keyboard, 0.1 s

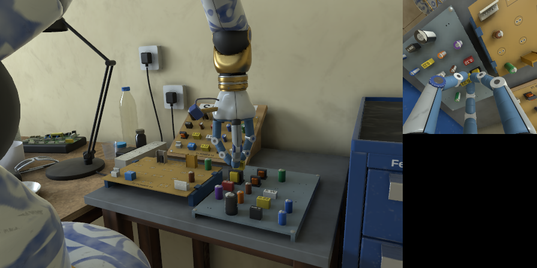R 61 214 613, 0 100 0, -2 0 100, 7, tips 0 -13 146, 7 4 145, -11 8 146. Base. Camera 277, -1 24 97, 100 5 0

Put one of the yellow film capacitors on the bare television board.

> a25 w8 x7
